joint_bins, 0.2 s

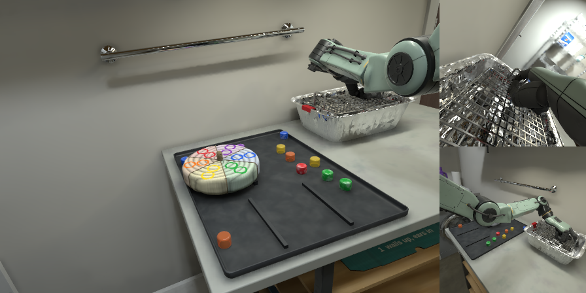R joints -12 48 46 -52 -87 82, 810 -21 68, 8 -25 -97, 32 -91 26, 0, tips 41 93 113, 37 132 144, 7 48 77, -14 45 71. Torso joints 602. Camera -122 405 386, 91 7 -41, 3 -99 -10

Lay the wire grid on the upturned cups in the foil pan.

128 130 109 127 138 141 0 128 128 128 128 127 128 128 128 128 128 128 128 128
